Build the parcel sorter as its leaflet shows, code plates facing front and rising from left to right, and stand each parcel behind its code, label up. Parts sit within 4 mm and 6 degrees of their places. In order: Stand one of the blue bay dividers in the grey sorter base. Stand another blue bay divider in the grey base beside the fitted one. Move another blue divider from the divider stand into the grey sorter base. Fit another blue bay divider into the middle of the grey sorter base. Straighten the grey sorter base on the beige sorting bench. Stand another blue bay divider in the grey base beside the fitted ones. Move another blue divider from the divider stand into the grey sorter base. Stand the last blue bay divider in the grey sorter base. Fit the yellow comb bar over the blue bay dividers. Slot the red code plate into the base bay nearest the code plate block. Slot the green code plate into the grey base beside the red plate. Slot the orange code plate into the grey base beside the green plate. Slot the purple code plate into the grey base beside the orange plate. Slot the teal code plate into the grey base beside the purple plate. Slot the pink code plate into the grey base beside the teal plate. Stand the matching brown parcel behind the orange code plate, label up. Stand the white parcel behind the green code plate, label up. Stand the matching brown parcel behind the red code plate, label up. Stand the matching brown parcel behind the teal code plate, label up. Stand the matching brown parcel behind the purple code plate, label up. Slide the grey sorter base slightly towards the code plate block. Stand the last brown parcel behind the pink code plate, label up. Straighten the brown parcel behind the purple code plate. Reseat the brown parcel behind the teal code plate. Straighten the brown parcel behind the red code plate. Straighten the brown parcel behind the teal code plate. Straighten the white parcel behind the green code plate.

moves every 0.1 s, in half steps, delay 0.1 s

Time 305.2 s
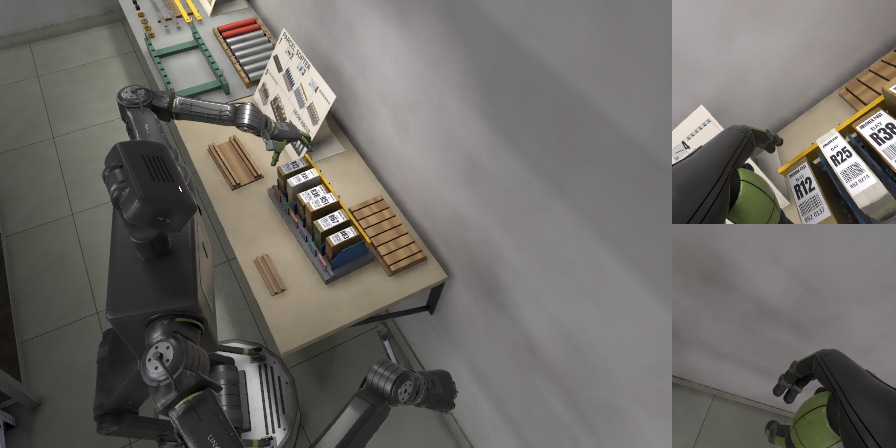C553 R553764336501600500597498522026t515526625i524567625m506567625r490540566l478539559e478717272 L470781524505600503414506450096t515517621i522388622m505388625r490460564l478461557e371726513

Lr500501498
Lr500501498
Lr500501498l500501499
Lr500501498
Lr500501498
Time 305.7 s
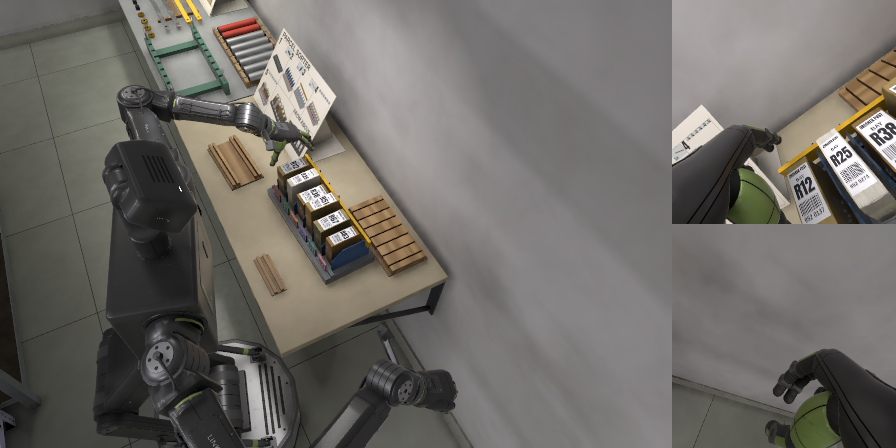C553 R553764336501600500597498522026t515526625i524567625m506567625r490540566l478539559e478717272 L470781524505600503414506450096t515518621i522387621m504387625r490462560l478462555e371726513

Lr500501498
hold
Ll501500500
L499500498
L499514498
L499530498498498499500
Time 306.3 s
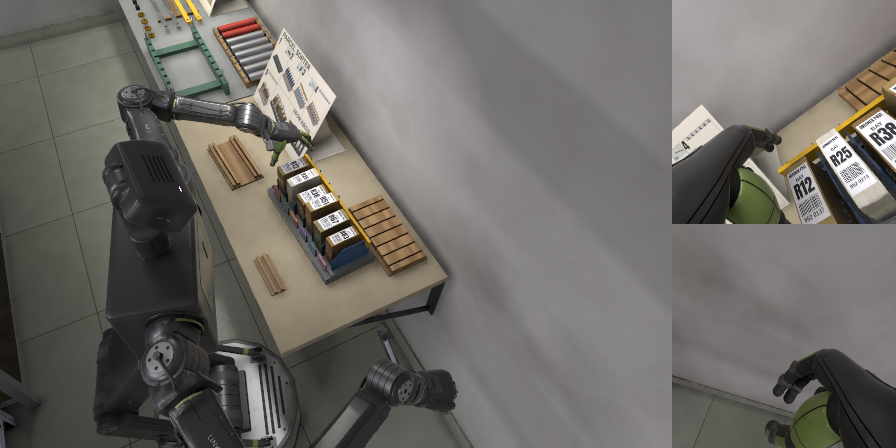C553 R553764336502600500597498522026t515526625i524567625m506567625r490540566l478539559e478717272 L470784524505600503414506450096t515518621i522387621m504387625r490462559l479462554e371726513

L499538498
L498540499
L498534499
L499526496
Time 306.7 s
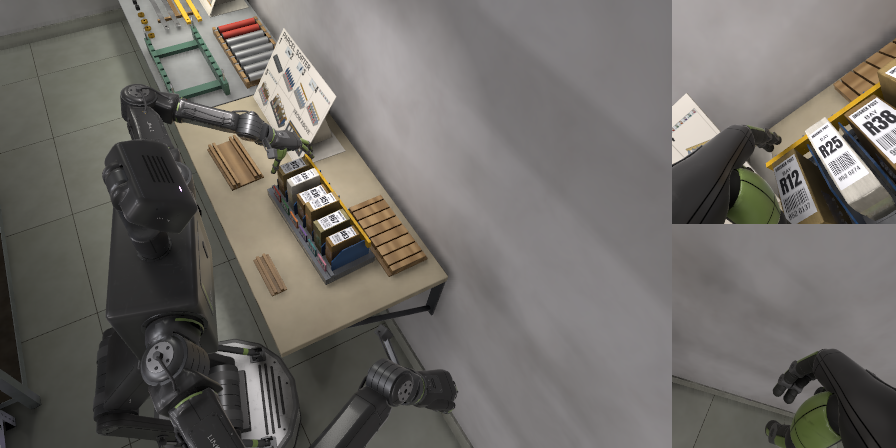C553 R553764336501600500597498522026t515526625i524567625m506567625r490540566l478539559e478717272 L470791524506600502414506449096t515518621i522387621m504387625r490462559l479462554e373726514

L499514496
hold
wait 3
L498498501
hold
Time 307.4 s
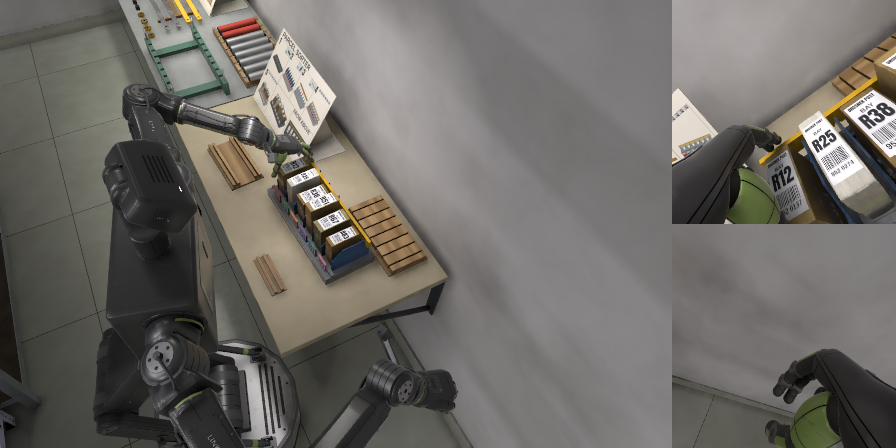C553 R553764336501600500597498522026t515526625i524567625m506567625r490540566l478539559e478717272 L470793524506600502414506449096t515518621i522387621m504387625r490462559l479462554e373726514

L498496501
hold
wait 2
Lt500490503i502516504m502511500r500497507l500499505
hold
